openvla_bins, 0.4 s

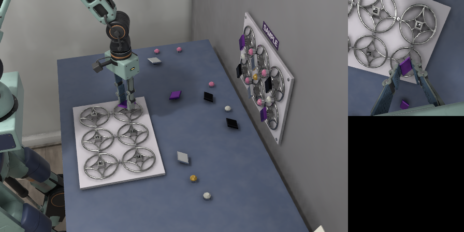R -157 -51 1471, 1 74 67, -71 -47 53, 31. Base. Camera 1010, -1 -74 -67

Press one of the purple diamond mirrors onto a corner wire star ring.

128 129 129 128 128 128 40 128 128 128
